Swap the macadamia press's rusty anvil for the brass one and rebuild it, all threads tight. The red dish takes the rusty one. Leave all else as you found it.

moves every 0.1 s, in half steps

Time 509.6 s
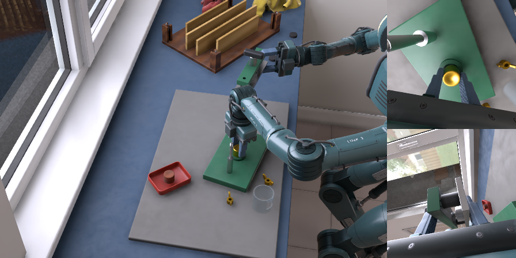C543 R551767619403500477500600499052e660787679 L536807558500600499544499410031e570745491

L502504500
L502502502
L502504502
L501508504
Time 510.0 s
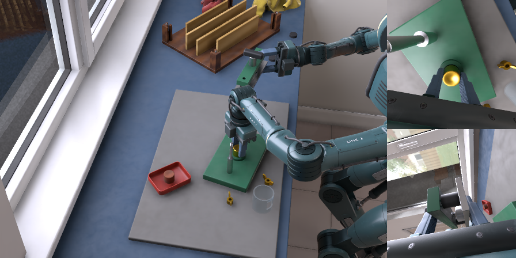C543 R551768619403500477500600499052e659787679 L536808559500600500544500410031e570746491

L500508500
L500504500
hold
hold
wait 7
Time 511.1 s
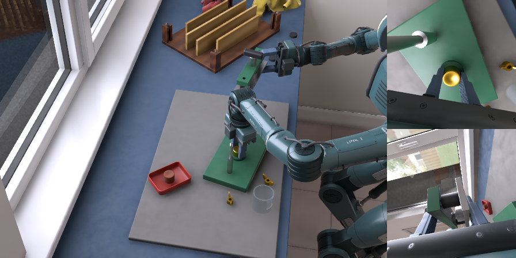C543 R551768619403500477500600499052e659787679 L536809559500600500544500410031e570746492

L502500498500500500540
L502500498500500500540
L502500500500500500540
L500500500500500500538
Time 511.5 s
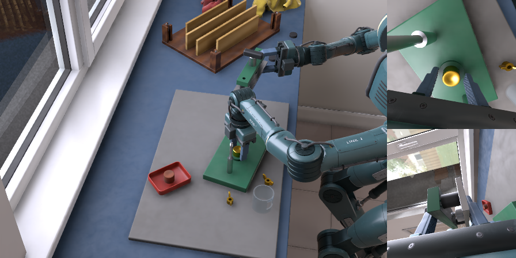C543 R551768619403500477500600499052e659787679 L536809559500600500544500410055e570747492

hold
hold
hold
L502498500
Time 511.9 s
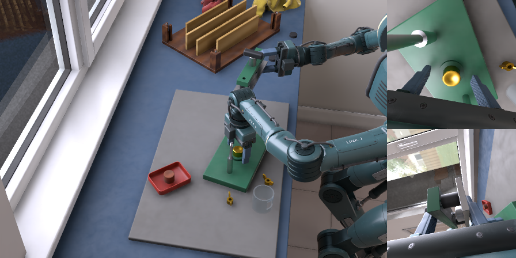C543 R551768619403500477500600499052e659787679 L536809559501600500544500410080e570747492

L502496500
L502486500
L502474498
L504458490
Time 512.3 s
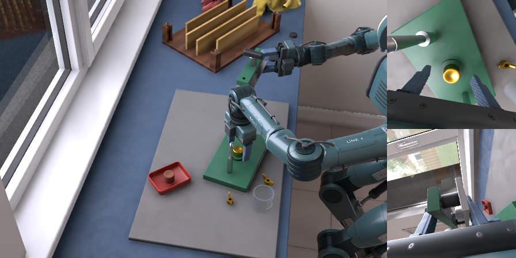C543 R550768619403500477500600499052e659787679 L536805559500600500544500410080e570746491

L507448481500498502500
L515458456500496502500e512476453
L524476431500492500500e522484431
L529490412500490498500e532492414
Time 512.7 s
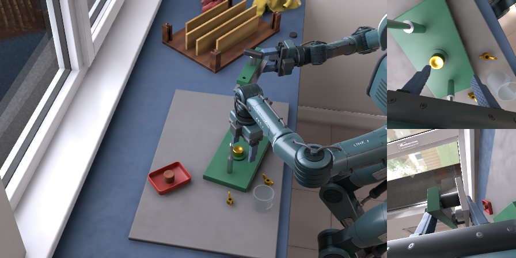C543 R551767619403499477500600499052e660787678 L540798548500600500548500412080e572741482

L532498402500490498500e542498408
L535498398500488500500e550496407
L537500399500488500500e555496414
L534498404498490500500e558492420
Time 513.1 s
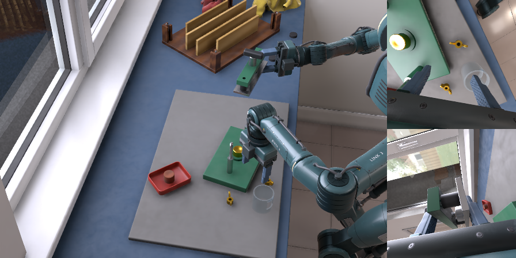C543 R551768619403500477500600499052e660787678 L547798526500600500555501417080e583740463

L529500410498490500500
L521498433500492500500
L515498456
L510498479
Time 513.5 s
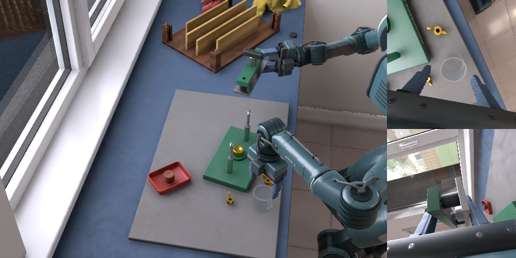C543 R551768619403500477500600499052e660787678 L551798514500600500559501419080e593740451

hold
hold
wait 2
L502500498500498500500
hold
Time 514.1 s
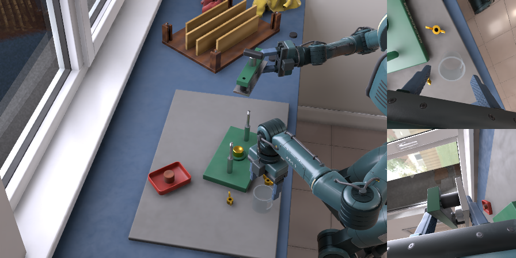C543 R551768619403500477500600499052e660787678 L551798513500600500559500419080e593739451

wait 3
L500498500
hold
hold
L502512500
L502526500
L502536498
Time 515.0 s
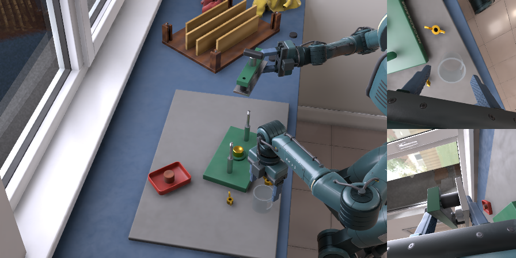C543 R551768619403500477500600499052e660787678 L551801513500600500559500419080e593740451

L502538498
L502534500
L502528500
L502516498
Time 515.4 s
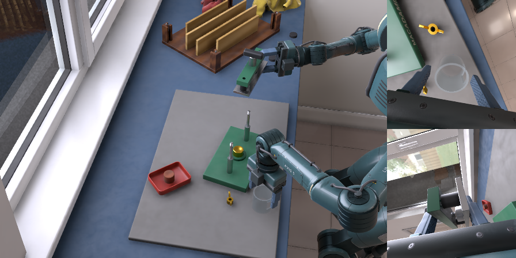C543 R551768619403500477500600499052e660787678 L551808513500600500559500419080e593743451

hold
hold
hold
L500498500
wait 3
L502498500500500500497
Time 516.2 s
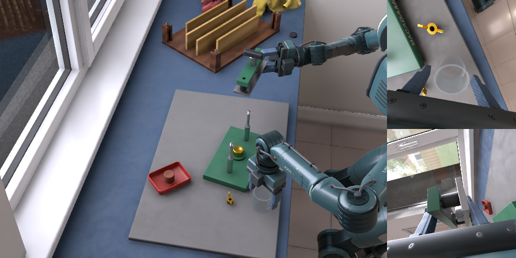C543 R551768619403500477500600499052e660787678 L551809513500600500559500420079e593743451

hold
L502498500500500500497
hold
L500500498500500500497
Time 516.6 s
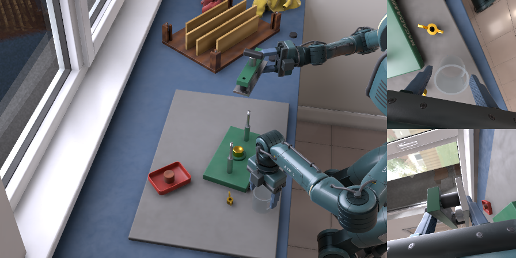C543 R551768619403500477500600499052e660787678 L551809513500600500559500420071e593743451

hold
L502500498500500500497
hold
L502498500500500500497
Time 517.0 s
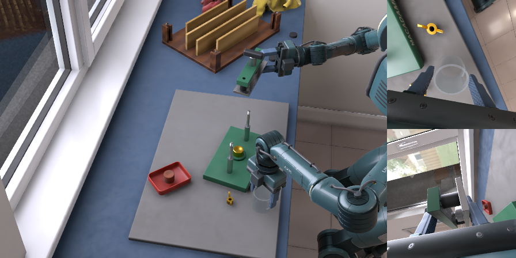C543 R551768619403500477500600499052e660787678 L551809513500600500559500419065e593743451

hold
L500498500500500500497
hold
L502500500500500500497
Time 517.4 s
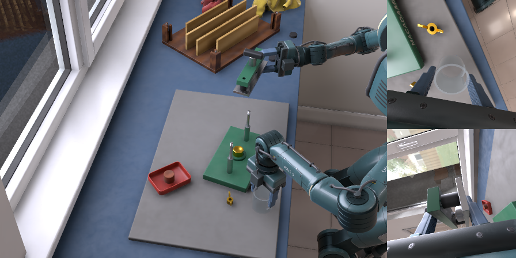C543 R551768619403500477500600499052e660787678 L551809513500600500559500420059e593743451

hold
L502500498500500500497
hold
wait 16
L500484500
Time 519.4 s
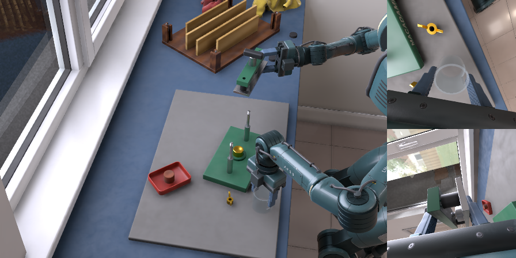C543 R551768619403500477500600499052e660787678 L551809513501600500559499420059e593743451

L500466500
L499442506
L498428514500498502500
L490434535500492502500
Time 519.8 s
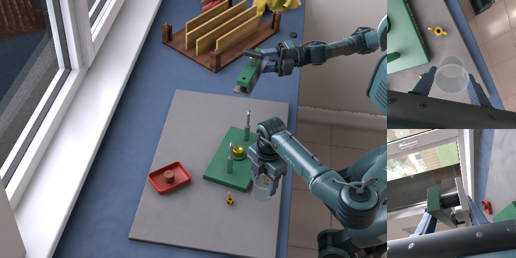C543 R551768619403500477500600499052e660787678 L550796515500600500560500420059e592740452

L482450558500486500500e456478543
L473474579500482498500
L469490592500480500500
L470498598500478500500
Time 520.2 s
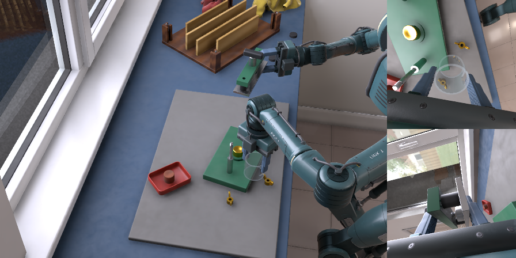C543 R550768619403500477500600499052e660787678 L544791533500600500571499429059e582738464

L469498600500478500500
L470498596500478502500
L471500590502480502500
L478502573502484500500
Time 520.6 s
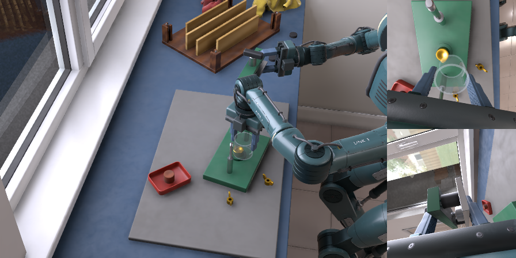C543 R550768619403500477500600499052e660787678 L538791553500600500581500441059e572739483

L483506554502488500500
L491518529
L498530510500498502500e498510510
L502534498e500506502
